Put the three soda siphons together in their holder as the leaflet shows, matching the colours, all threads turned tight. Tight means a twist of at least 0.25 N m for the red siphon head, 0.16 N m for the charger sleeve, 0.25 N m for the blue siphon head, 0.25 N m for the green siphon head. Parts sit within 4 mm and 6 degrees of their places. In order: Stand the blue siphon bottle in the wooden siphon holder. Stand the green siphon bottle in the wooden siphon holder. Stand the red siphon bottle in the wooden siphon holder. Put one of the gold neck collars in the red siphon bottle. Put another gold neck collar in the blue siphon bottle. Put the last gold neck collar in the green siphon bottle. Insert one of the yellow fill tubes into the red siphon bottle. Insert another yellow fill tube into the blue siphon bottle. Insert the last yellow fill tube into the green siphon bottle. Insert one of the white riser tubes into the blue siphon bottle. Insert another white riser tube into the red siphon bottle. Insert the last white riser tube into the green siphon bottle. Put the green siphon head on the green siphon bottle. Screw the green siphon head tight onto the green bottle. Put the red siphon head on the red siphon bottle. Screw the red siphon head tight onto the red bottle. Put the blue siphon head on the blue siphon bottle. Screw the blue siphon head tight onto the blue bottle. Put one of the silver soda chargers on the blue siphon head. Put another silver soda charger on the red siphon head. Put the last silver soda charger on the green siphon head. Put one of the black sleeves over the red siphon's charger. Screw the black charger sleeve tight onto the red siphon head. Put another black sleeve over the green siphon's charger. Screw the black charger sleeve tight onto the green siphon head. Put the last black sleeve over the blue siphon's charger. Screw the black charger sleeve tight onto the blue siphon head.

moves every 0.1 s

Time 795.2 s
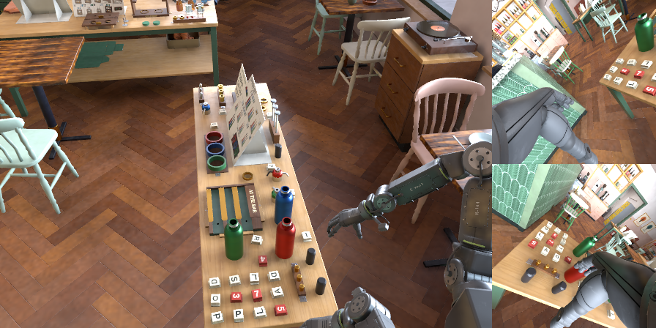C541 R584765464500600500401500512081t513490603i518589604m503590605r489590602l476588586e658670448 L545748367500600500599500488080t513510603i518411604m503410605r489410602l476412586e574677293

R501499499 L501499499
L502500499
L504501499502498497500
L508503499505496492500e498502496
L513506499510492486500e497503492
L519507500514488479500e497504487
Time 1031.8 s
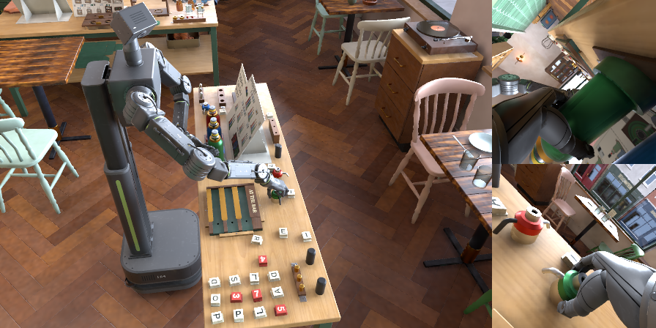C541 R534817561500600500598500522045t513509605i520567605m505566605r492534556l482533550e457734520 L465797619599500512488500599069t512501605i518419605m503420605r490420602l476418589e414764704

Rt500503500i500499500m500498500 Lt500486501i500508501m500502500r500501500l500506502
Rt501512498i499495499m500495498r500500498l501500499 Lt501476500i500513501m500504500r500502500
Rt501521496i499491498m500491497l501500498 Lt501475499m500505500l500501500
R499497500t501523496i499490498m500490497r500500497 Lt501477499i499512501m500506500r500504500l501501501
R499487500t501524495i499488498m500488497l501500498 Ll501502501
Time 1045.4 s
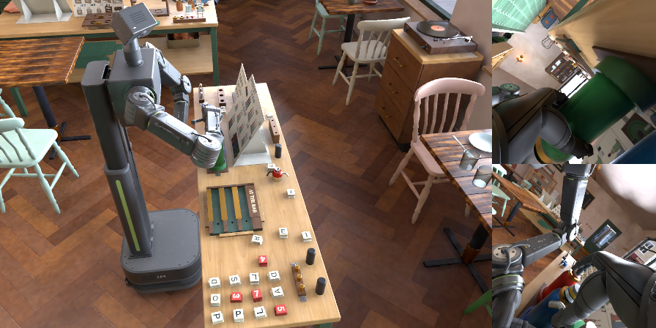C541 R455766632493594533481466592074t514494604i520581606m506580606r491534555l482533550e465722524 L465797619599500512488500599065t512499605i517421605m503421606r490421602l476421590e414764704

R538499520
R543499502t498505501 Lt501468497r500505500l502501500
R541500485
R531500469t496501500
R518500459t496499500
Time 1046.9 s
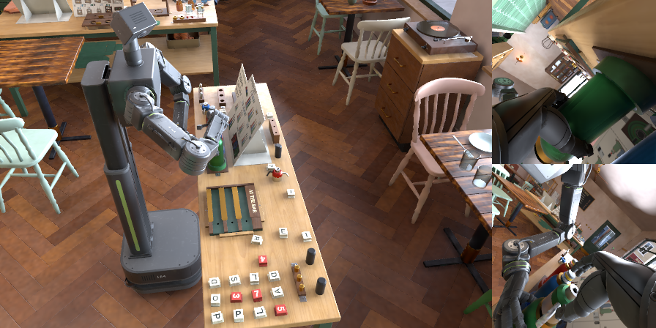C541 R461761617493594533478466592061t512503605i520576606m506576606r491534555l482533550e456718510 L465797619599500512488500599065t512498605i518421605m503421606r490421602l477421590e414764704

R503485503492470497500t501514500i500494500m499494499r500500499l500500499
R503491504490463496500t500499500i500499500m500499500r500500501l500499500 Li500517500l501500500
R503497505490460494500t500503500i500497500m500497500r500499500e531495545
R502500505490458493500t500494499i500502499m500502500r500500501l500500501e530493547
R501502504491458491500i500501500e527490547
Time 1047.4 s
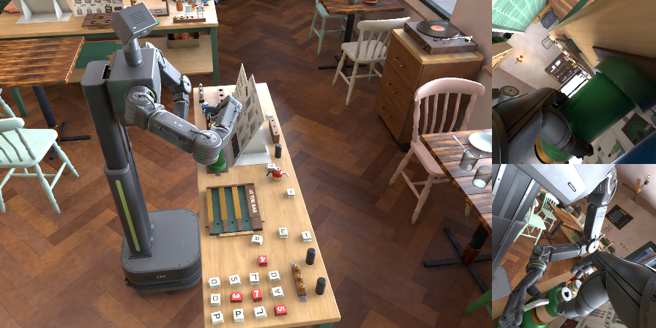C541 R463758617487598516437480575053t513508605i520573605m505573605r492534555l482532550e467717524 L465797619599500512488500599065t512499605i518422606m503421606r490421602l477421590e414764704

R501503504492458490500e525482548
R501504504493459489500e523469548
R501504503494462489500e519462544
R500503502495468491500e514462537
R500502501497476493500e509470530
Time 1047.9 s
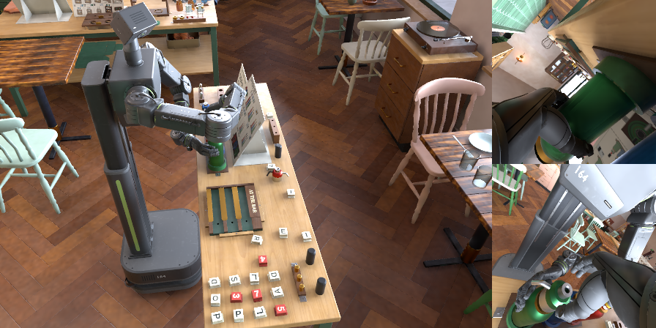C541 R464760618496600502405496532058t513504604i520574606m505574605r492534556l482533550e475706541 L465797619599500512488500599065t512498605i518421606m503421606r490421602l477421590e414764704

R500501500498485495500
hold
hold
hold
R499500500
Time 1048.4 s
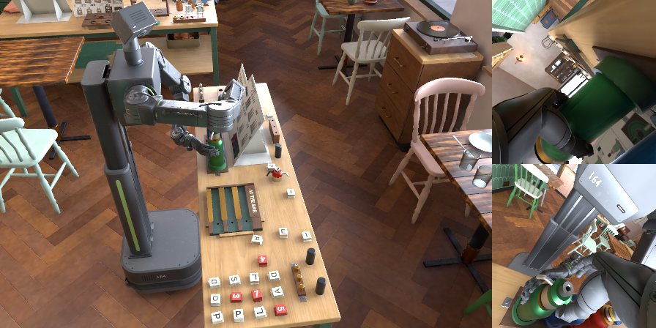C541 R464760618500600500402500519058t513504604i520574606m505574605r492534556l482533550e477701546 L465797619599500512488500599065t512498605i518421606m503421606r490421602l477421590e414763704

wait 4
L500500499
hold
hold
R499506501500495500500e501497507
R499514501500491501500e502493513
R499521501500490500500e503494519
R499524501500492500500e502494516
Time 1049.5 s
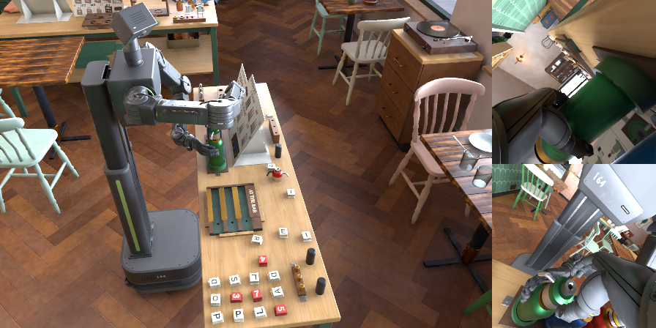C541 R464764619500600500401500513058t513504604i520574606m505574605r492534556l482533550e477700549 L465797619599500512488500599065t512499605i518422606m503421606r490421602l477421590e415764704

R499524500e502501513
R499521500t500504500i500498500m500497500e501504507
R499514499t500506500i500496500m500495500
Rt500506500m500495500
Rt500505500i500496500m500495500
